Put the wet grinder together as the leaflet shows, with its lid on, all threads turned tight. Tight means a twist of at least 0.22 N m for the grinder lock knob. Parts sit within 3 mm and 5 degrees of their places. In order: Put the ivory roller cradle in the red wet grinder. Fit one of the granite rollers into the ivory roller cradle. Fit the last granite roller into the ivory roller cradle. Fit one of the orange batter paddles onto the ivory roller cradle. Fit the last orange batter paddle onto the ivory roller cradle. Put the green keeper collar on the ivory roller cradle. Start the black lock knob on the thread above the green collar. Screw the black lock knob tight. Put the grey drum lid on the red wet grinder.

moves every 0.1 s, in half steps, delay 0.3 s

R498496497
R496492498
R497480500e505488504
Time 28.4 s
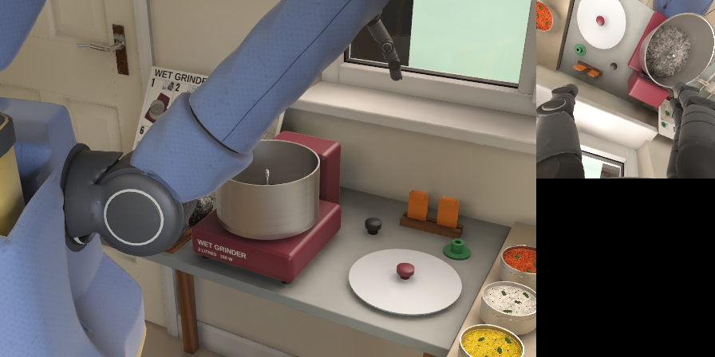C527 R541619600500600501400500510152t500408677i515590678m485590678e549524489

R497464500e505470504
R498450497e502458503
R498442497e498456501
R496448498e501460502
R496454498e502462503
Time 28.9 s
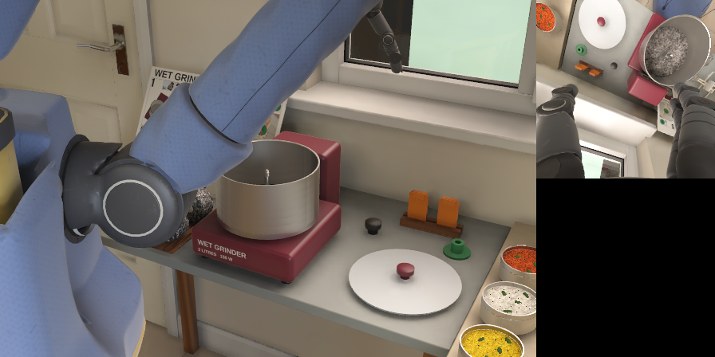C527 R541614600500600501400500510152t500408677i515590678m485590678e549520489

R499460498e505464504
R499458498e505464504
R498460497e505464504
R496468498e510468503
R496482498e511484505
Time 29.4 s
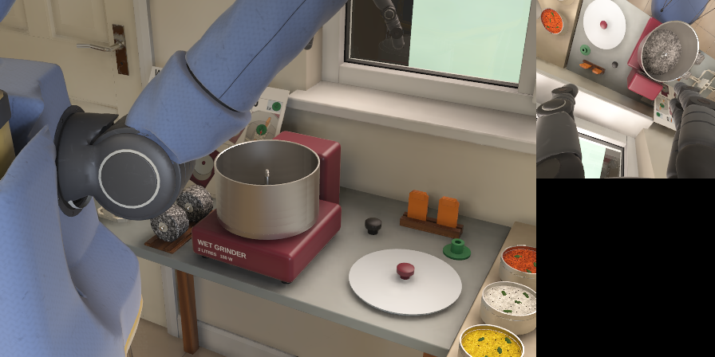C527 R541601600500600501400500510152t500408677i515590678m485590678e548509489

hold
hold
hold
hold
B500500501
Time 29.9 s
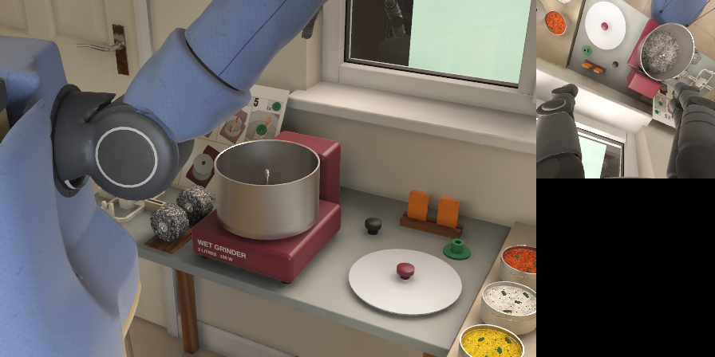C527 R541597600500600500400500510152t500408677i515590678m485590678e549502489

B496502507
B488506520
B480510534
B473513546
B467515557
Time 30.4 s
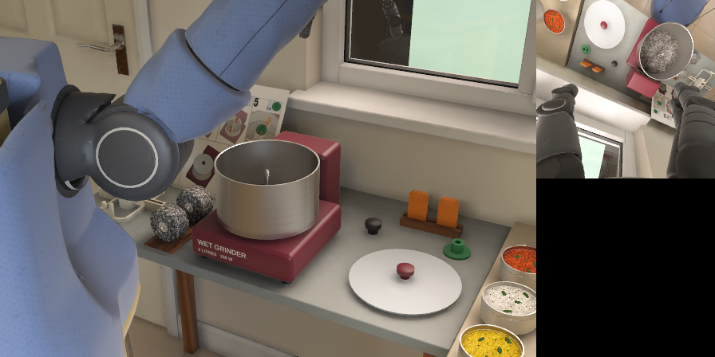C527 R538597602499600500400499508152t500408677i515590678m485590678e549502489

B462517566
B458519572
B456520574
B456520574
B458518571
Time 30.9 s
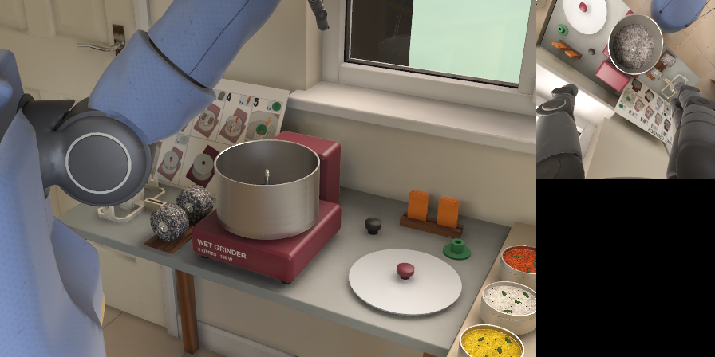C527 R498596611500600500401500488152t500408677i515590678m485590678e533502502

B463517564
B469515554
B475512543
B483508530
B491504516
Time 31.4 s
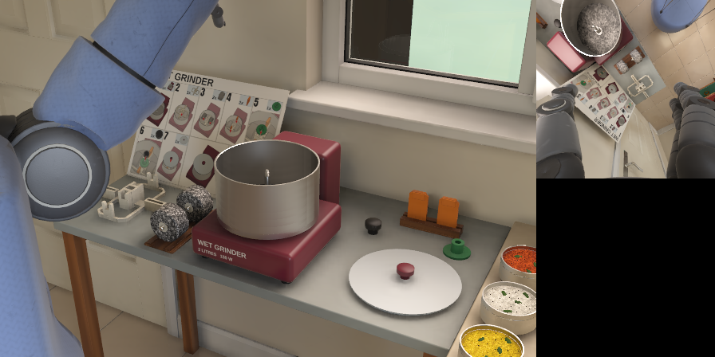C527 R447596612500600500407500463152t500408677i515590678m485590678e508502516

hold
hold
hold
hold
R497498495t500501500i500499500m500499500
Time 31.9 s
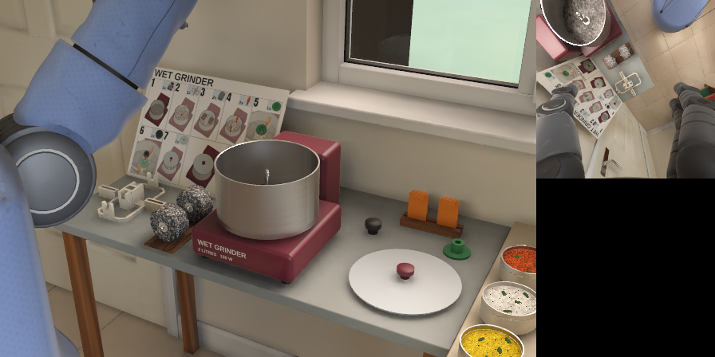C527 R432597610500600500410500456152t500408677i515590678m485590678e497502520

R492522503500508500500t500509500i500491500m500491500
R488548514500516500500t500512500i500488500m500488500
R481574526500522500500t500511500i500489500m500489500
R477590529500526500500t500508499i500490499m500490499
R475596527502528499500t500506500i500489500m500489500
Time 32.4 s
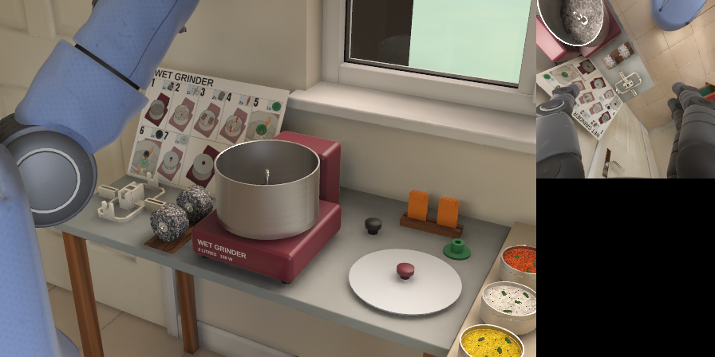C527 R431600611499600500409500459147t500414677i515584679m485584679e498503521

R474596526502528499500t500506500i500489500m500489500
R474596526503528500500t500506500i500488500m500488500
R477598529503530500500t500507500i500489500m500489500
R477600529501530502500t500508500i500489500m500489500
R477598529501530502500t500508500i500488500m500488500
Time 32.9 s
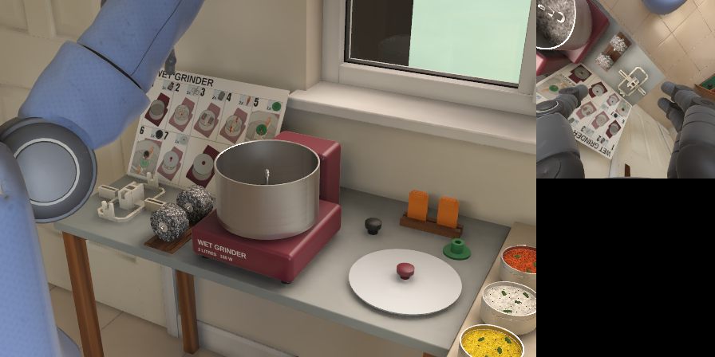C527 R425625619501600499401501483117t500427677i515567678m485567678e496512536

R477598529503530500500t500509500i500489500m500489500
R477596526503528500500t500509500i500488500m500488500
R477598526503528500500t500509500i500488500m500488500
R478598528503528500500t500509500i500489500m500489500
R477600526503530500500t500509500i500495500m500495500
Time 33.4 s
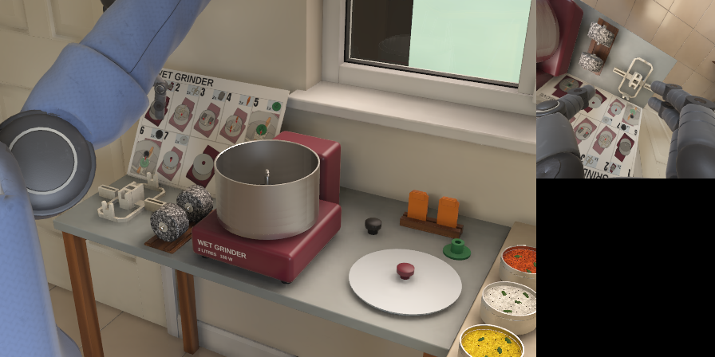C527 R419653628501600499401501511088t500439677i515549678m485549678e490525553

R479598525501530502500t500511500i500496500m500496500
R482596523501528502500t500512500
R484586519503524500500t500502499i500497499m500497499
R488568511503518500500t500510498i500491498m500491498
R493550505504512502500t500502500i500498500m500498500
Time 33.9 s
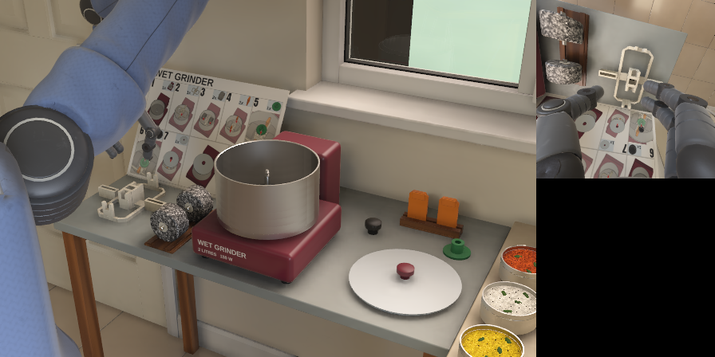C527 R413681636501600498407501537061t500454677i515538678m485538678e482539568

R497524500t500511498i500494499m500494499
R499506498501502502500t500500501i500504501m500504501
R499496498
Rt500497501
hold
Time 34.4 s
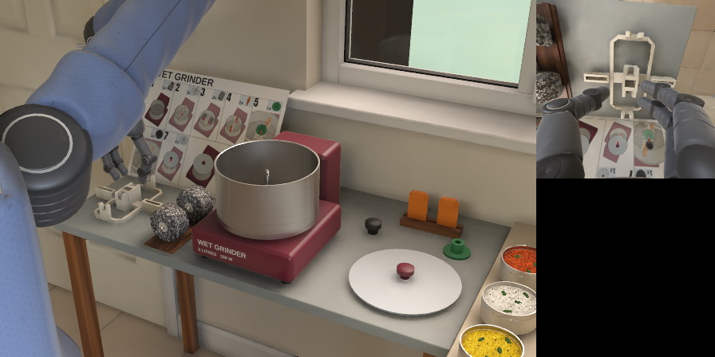C527 R411695638500600500413500548045t500464676i515532677m485532677e478548575

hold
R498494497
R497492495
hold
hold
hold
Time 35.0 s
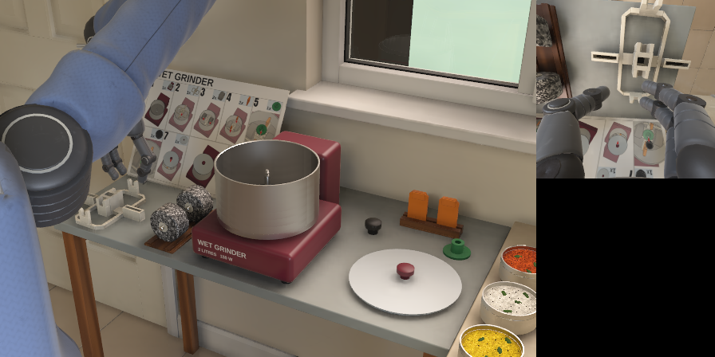C527 R411695638500600500413500549051t500462677i515536678m485536678e479549575

R485498489
R469498481502502499500
R459498473
R456498470500504500500e482510513
R461500474
R468500479
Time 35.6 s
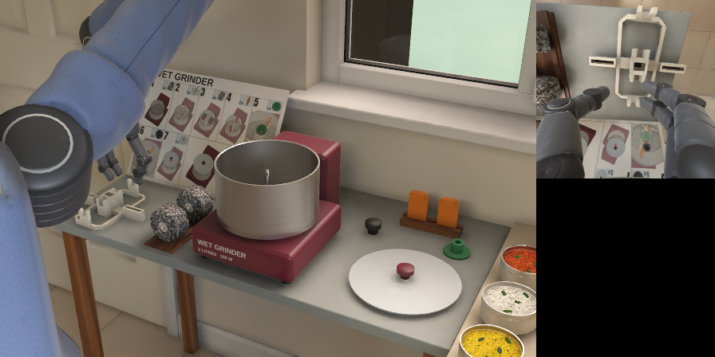C527 R408695637500600500413500549051t500462677i515536678m485536678e477548575

R482500486
hold
hold
hold
R499520498500502500500
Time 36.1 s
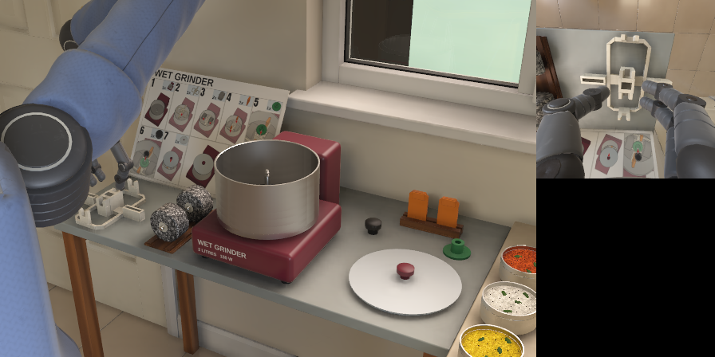C527 R399696631501600500414500551051t500462677i515536678m485536678e473548577

R499544498
R499548498
R500538497
R500518497
hold
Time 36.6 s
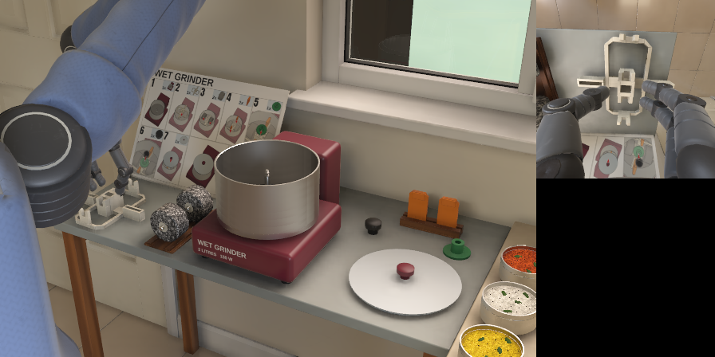C527 R399701631500600500414500552051t500462677i515536678m485536678e472551579

hold
Rt500504500i500496500m500496500
R499498498t500512500i500488500m500488500
Rt500512500i500488500m500488500
Ri500493500m500493500
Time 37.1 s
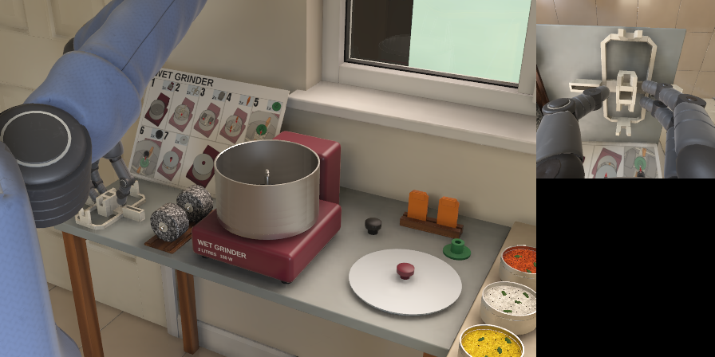C527 R399706631500600500414500552051t500462677i515536678m485536678e471554580

Rt500507498i500494498m500494498
Rt500515494i500488496m500488496
Rt500524490i500481493m500481493
Rt500525489i500480493m500480493
Rt500526489i500479493m500479493
hold
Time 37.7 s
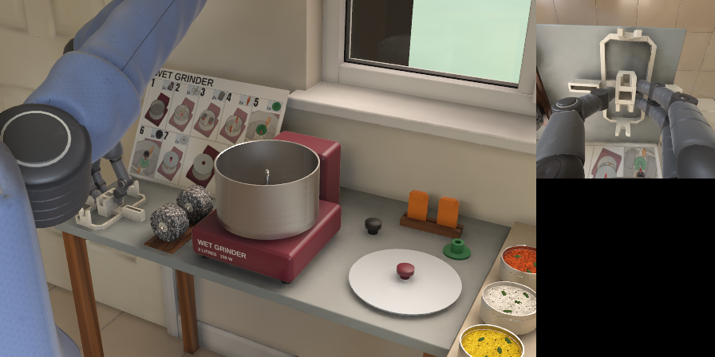C527 R399706631500600500414500552027t500474676i515524678m485525678e471554581

hold
R500468497500494500500
R504436495500488500500
R513410491500478500500
R524400485500468500500t500524490i500481493m500480493
R539398482500464500500
R551402476499462498500
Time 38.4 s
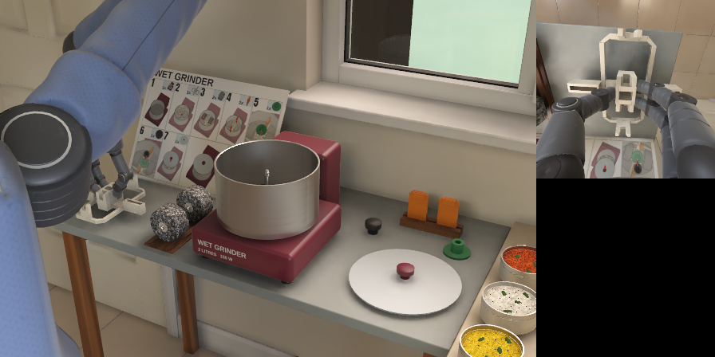C527 R399700631500600500412500548025t500475676i515524678m485524678e473550578

R563410472499464498500e561464444
R568416468499464498500
R576424465497462500500
R578430464499462498500
R582434461499464498500
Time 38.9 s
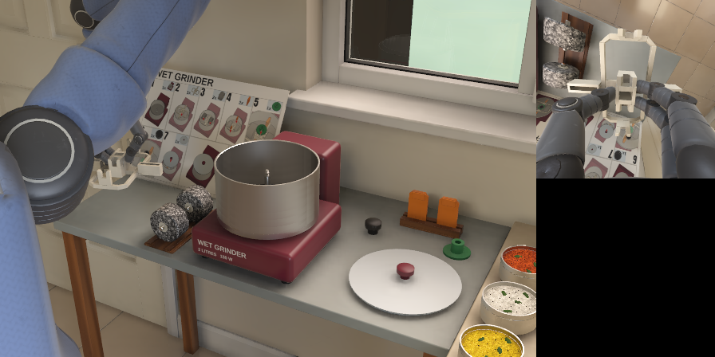C527 R411675626500600501402500517025t500475676i515524678m485524678e486536564

R585440461499464498500
R587446460499464498500
R587450460498464497500e572516439
R584456462498466497500e568526444
R580462465499470498500
